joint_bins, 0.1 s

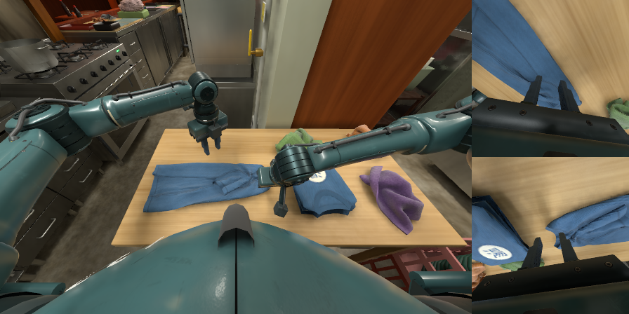R joints 91 37 -112 131 54 -78 98, 377 -114 873, 38 -1 -92, -6 100 -3, 34. L joints 81 25 -83 89 82 -93 -77, 487 82 918, -1 0 -100, 64 -77 -1, 34. Torso joints 381. Base. Head 0 49. Camera 107 0 1306, 66 0 -75, 0 -100 0

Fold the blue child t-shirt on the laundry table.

124 123 127 124 123 128 130 78 128 121 127 123 125 129 118 78 128 128 128 128 128 128
